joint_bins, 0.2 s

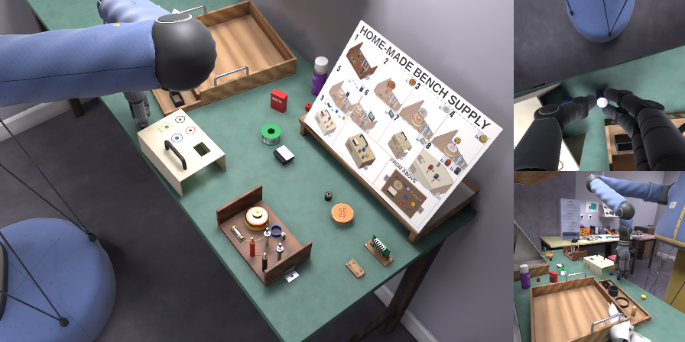R joints 95 12 -115 122 -67 -9 104, 520 58 45, 1 0 -100, -6 100 0, 10, tips 0 -15 176, 15 17 178, -15 16 178. Torso joints 738. Base. Camera 608 -993 1159, 13 58 -80, 98 -22 0

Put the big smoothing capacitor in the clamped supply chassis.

128 128 128 128 128 128 128 0 128 128 128 128 127 128 128 128 128 128 128 128 128
